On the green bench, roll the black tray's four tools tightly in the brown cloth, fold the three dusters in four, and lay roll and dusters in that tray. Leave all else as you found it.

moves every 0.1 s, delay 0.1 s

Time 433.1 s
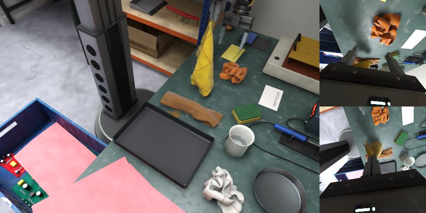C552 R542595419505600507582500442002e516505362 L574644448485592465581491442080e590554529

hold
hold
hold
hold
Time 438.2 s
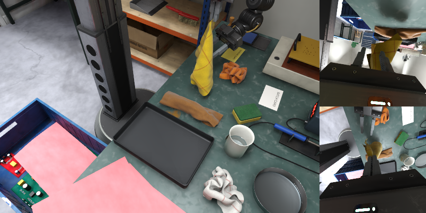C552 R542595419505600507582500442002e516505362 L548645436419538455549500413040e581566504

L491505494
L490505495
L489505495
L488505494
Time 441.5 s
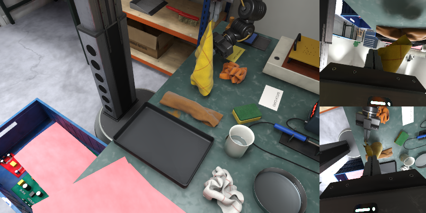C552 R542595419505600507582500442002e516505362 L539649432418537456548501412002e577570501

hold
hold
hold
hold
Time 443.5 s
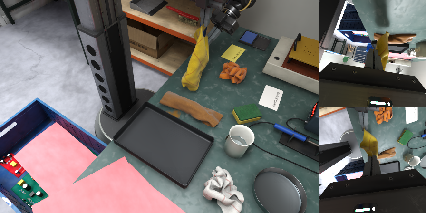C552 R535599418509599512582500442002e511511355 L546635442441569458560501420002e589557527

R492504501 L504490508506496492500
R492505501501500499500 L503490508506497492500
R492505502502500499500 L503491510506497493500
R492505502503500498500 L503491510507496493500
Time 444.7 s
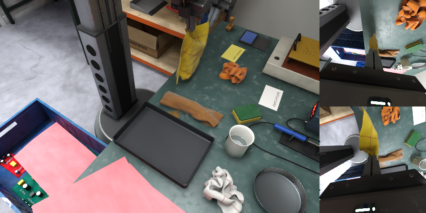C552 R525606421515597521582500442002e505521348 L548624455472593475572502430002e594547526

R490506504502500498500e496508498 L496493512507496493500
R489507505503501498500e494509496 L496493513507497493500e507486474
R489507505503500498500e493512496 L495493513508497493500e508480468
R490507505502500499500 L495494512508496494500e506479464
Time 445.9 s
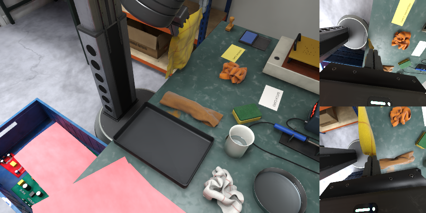C552 R513614427522593530582500442002e497535345 L543617469500600500582501442002e597529489

hold
hold
hold
hold
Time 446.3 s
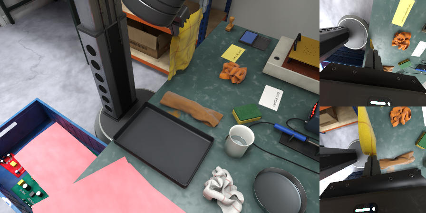C552 R513614427521593530582500442002e497535345 L543617469499600500582501442002e597529489

hold
hold
hold
L500500500
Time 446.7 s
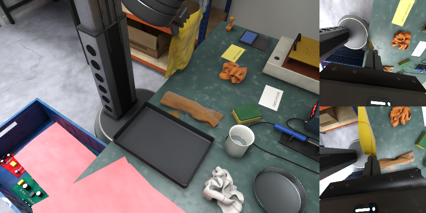C552 R513614427521593530582500442002e497535345 L543617469499600500581501442002e597529489

hold
hold
hold
hold
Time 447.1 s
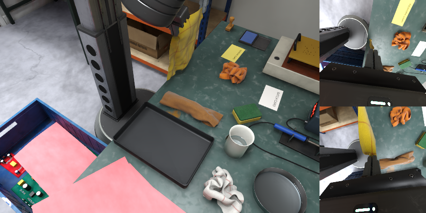C552 R513614427521593530582500442002e497535345 L543617469499600500581501442002e597529489

hold
hold
hold
hold
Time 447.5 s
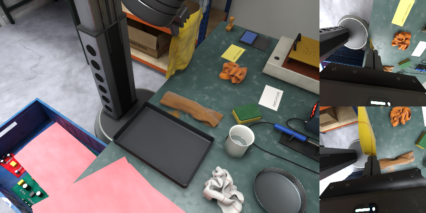C552 R513614427521593530582500442002e497535345 L543617469499600500581501442002e597529489

hold
hold
hold
hold
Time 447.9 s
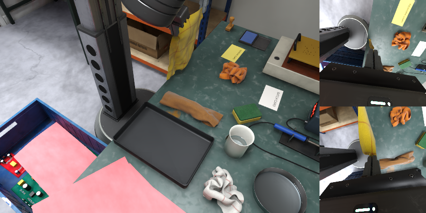C552 R513614427521593530582500442002e497535345 L543617469499600500581501442002e597529489

hold
hold
hold
hold
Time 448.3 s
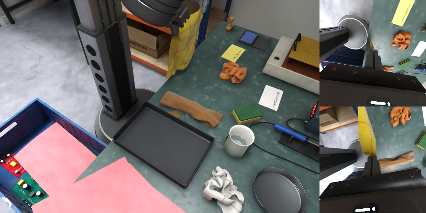C552 R513614427521593530582500442002e497535345 L543617469499600500581501442002e597529489

hold
hold
hold
hold
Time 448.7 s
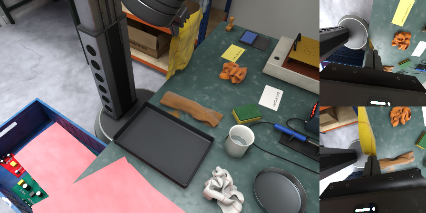C552 R513614427521593530582500442002e497535345 L543617469499600500581501442002e597529489

R498511503501500499500 L498504503e499501498
R496521505502500499500 L496507506e499501497
R496523505502501499500 L496508506e499503499
R498521504502501498500 L498508505e498503500
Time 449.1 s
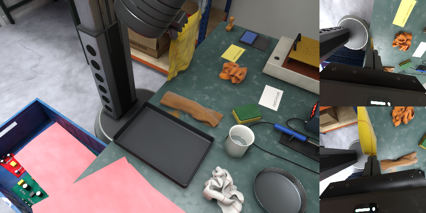C552 R512621429522592532582500442002e493543345 L542619471500600500581500442002e596530489

R499518504502500498500 L499509504
R499515502502500499500 L500508502
R501512500501500499500 L501507500
R502510498 L502507499
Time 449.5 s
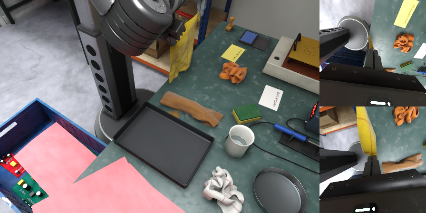C552 R512627430524591534582500442002e488550345 L541622472499600500581501442002e596532490

R504508497 L504507497
R506506496 L506507496
R508506495 L508508495
R509508494 L509508494
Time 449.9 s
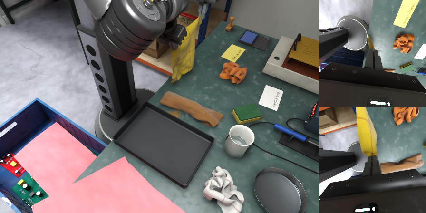C552 R514631428524591534582500442002e484552344 L544626470499600500581501442002e596534493

R509510493 L510510494
R510511493 L510511493
R512513492 L511513491
R514515490 L514514490e499509510
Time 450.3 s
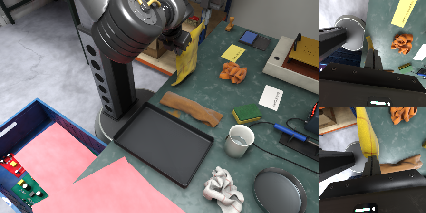C552 R519636425524591534582500442002e483554344 L548631467499600500581501442002e596536496

R515515489 L515515490
R515515489 L515516490
R514515490 L515515490
R513514491 L513514491
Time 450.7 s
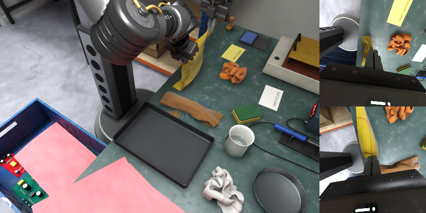C552 R525643421524591534582500442002e482555344 L555638463499600500581501442002e596540499

R513513491e503501503 L512513491
R512512491e504500503 L512512491
R512512492 L512512492
R512512493 L511512492
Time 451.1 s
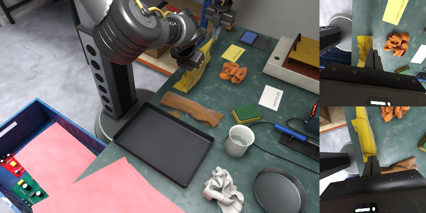C552 R530648417524591534582500442002e483556346 L560643459499600500582501442002e595542498

R511511492 L511511493
R511511492 L511511493
R511511493 L511510493
R510510493 L510510493
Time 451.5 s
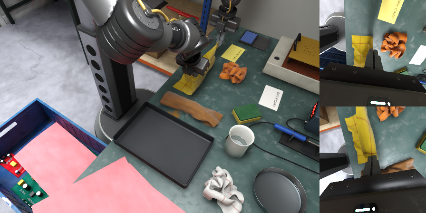C552 R535653414524591534582500442002e484558348 L565648456499600500581501442002e594544498

R510510493 L510510493
R509509494 L509509493
R505505496 L505505496
hold
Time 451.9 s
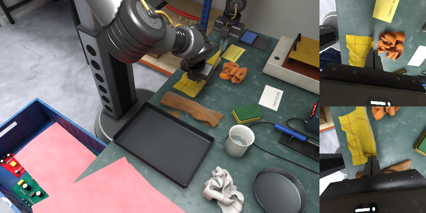C552 R539657411524591534582500442002e485559350 L568652453499600500581501442002e593545496

R500500499 L500500500
hold
hold
hold
hold
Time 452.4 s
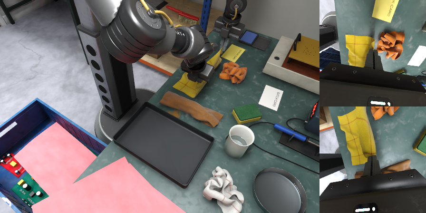C552 R539657411524591534582500442002e485559350 L568652453499600500581501442002e593546496

R497503502500498501500 L496504503
R494507504499495501500 L492508505
R492509505498494501500 L490511506
R493508505498494501500 L490511506
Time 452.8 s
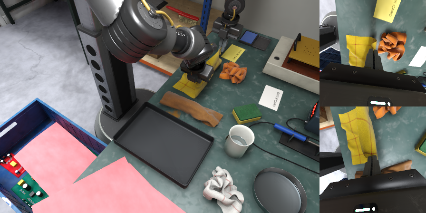C552 R538658412522591535584500445002e486559351 L567654454499600500582501442002e592547497

R493508505498494501500 L490511506
R492509505499495501500 L490510506e496507500
R492509505499495501500 L489511506e496507499
R492508505498494501500 L489511506
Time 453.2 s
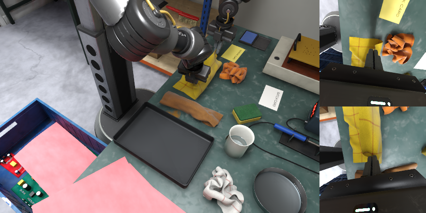C552 R534662414518592534588500453002e488561354 L562659457499600500581501442002e590552497

R491509506497492501500 L489511506
R491510506496491501500 L489512507
R492510507495491501500 L489512507
R491510507495491501500e512500514 L488512507
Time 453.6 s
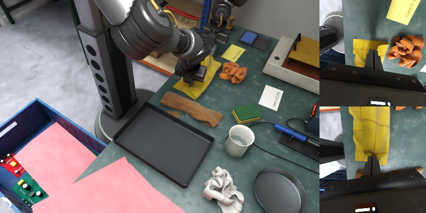C552 R531666417513594532593500464002e490563358 L557664460499600500581501442002e588556498

R491509507496491502500 L489512507
R492509506496490502500 L489512506
R492509507495490502500 L489511506
R493507506495491501500 L491509505
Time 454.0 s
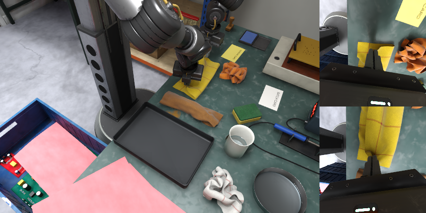C552 R527671420506596527597500478002e495563364 L552669463499600500582501442002e585560499

R493506505496491501500 L492509505
R494506505496491500500 L493508504
R495506504496492500500 L493507504
R495505504497492500500 L493507503
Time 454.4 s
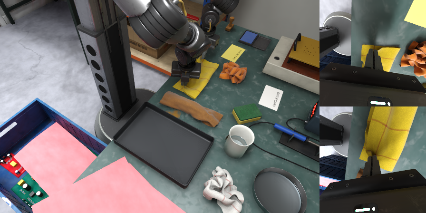C552 R524674422502598521600500491002e498564369 L549673464499600500581501442002e583563500

R496504503497492500500 L494507503
R496504503496492500500e503504509 L495506503
R497504503496492500500e501505509 L496505503
R497503503497493500500e501504508 L497504502
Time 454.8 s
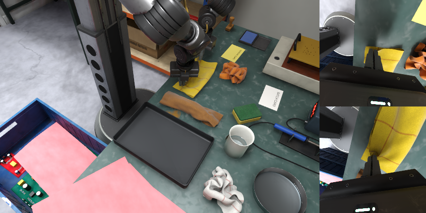C552 R522676423500599516600500503002e499565373 L547676466499600500581501442002e581566500

R498501502498495500500 L498502501
hold
hold
hold
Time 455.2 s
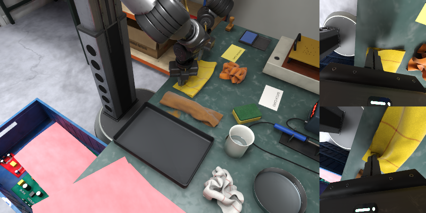C552 R522676424499599514600500508002e500565374 L546677466499600500581501442002e581566501

hold
R499500500500500500515 L500500500500500500511
R497500499500500500532 L499500501500500500524
R496500499 L499499502
R496499499500500500528 L498499502500500500531
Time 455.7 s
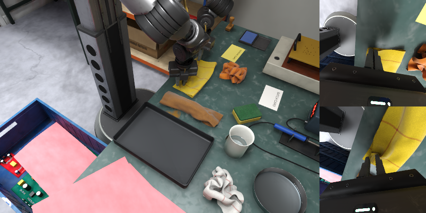C552 R521676424499599514600500508023e499565374 L546677467499600500581501442002e581566501

R495497500 L498497502
R495495500500500500510 L498496502500500500538
R495493499 L499494502
R495490498 L499492502500501500523e504494499
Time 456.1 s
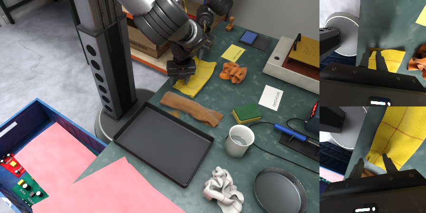C552 R519674424499599514600500508054e499565372 L545675468499600500581501442033e582565502

R496487498501502500500 L500489502500506500500e506491497
R498484498501503500500 L500487501500511500500e507490496
R498481498501504500500 L502485500500513500500e508488496
R499479498502504500500 L503483499500514500503
